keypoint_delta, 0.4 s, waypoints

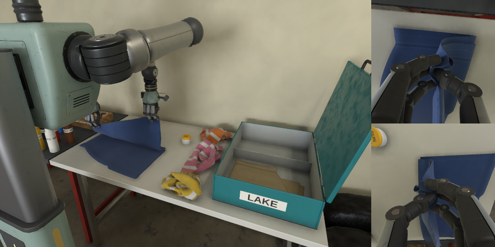R -169 439 1064, 0 100 0, -39 0 -92, 1, tips 0 -5 142, 23 -4 142, 0 14 146, -23 -1 145. L -534 538 1210, 0 100 0, 40 0 92, 2, tips 0 9 144, 23 3 143, 0 -11 147, -23 2 145. Base. Camera 648, 0 41 91, 100 1 0

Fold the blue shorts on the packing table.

R501501501498499496501499504t500515490i500500499m500487495r500494496 L501501501497500496501500505t500480488i500503498m500515494r500509495 B500500500
